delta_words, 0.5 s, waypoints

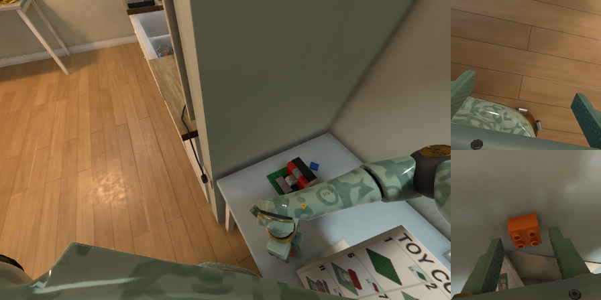R 187 591 73, 36 91 -21, 51 0 86, 52. L -331 849 -146, -33 93 -15, -40 0 92, 110. Base. Camera 1361, 0 81 59, 100 0 0

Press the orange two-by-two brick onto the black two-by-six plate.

R down 8 tipaway 0 L right 0 B500500500
